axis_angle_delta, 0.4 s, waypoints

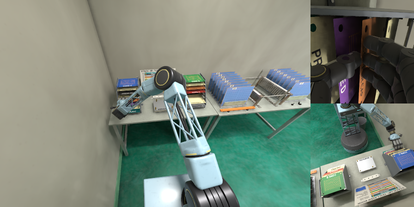R 863 397 136, 90 1 -44, 44 1 90, 0, tips 0 -11 175, 30 10 178, 0 10 177, -30 10 178. Base. Head -6 43. Camera 23 194 876, 73 -8 -68, -11 -99 0

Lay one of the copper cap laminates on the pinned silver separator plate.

position: -5.1 -0.4 3.0; rotation: 0.04 -1.00 0.01 9.9; thumb: 0.0 2.8 -1.7; index: 0.0 -1.6 -0.7; middle: 0.0 -1.4 -0.6; ring: 0.0 -1.5 -0.7
base: 0.0 0.0 0.0
head: 0.1 0.0
